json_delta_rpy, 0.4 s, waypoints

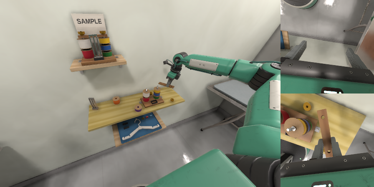R 623 -457 114, 16 10 -98, 52 -86 0, 22. L 365 436 175, 0 0 -100, 0 100 0, 110. Base. Head -21 38. Camera 134 -31 510, 73 -29 -62, -36 -93 0

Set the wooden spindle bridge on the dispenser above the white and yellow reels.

{"right": {"position": {"x": 2.4, "y": 49.1, "z": 38.5}, "rotation": {"roll": 1.3, "pitch": 0.0, "yaw": 24.7}, "grip": 0.16}, "left": {"position": {"x": 0.0, "y": -0.1, "z": 0.0}, "rotation": {"roll": 0.0, "pitch": -0.1, "yaw": 0.0}}, "base": {"forward": 0.0, "left": 0.2, "turn_left": 0.0}, "head": {"pan": 0.1, "tilt": 0.0}}
